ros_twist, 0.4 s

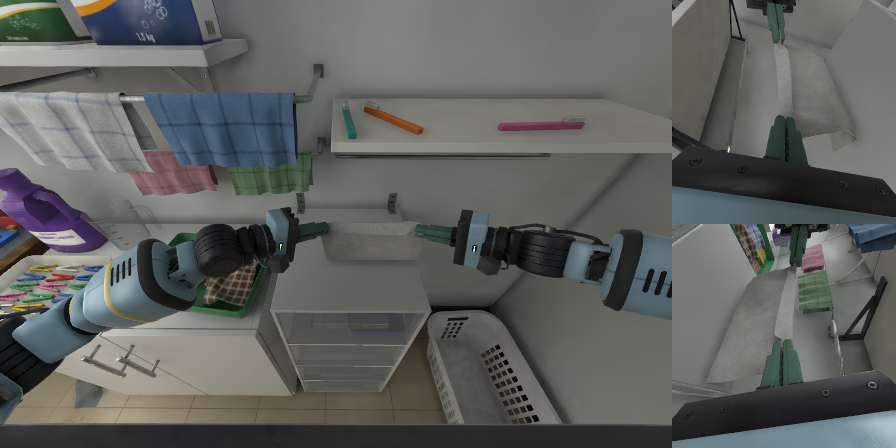R 510 -191 1043, 51 83 -25, 12 21 97, 2. L 511 31 1049, 51 -83 -24, -12 21 -97, 2. Base. Head 0 43. Camera 151 0 1398, 73 0 -68, 0 -100 0

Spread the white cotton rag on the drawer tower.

right_twist: {linear: {x: -0.072, y: 0.001, z: -0.071}, angular: {x: 0.00, y: 0.00, z: 0.00}}
right_gripper: {position: 0.000}
left_twist: {linear: {x: -0.073, y: -0.001, z: -0.077}, angular: {x: 0.00, y: 0.00, z: 0.00}}
left_gripper: {position: 0.000}
cmd_vel: {linear: {x: 0.000, y: 0.000}, angular: {z: 0.000}}
head: {pan: 0.00, tilt: 0.00}
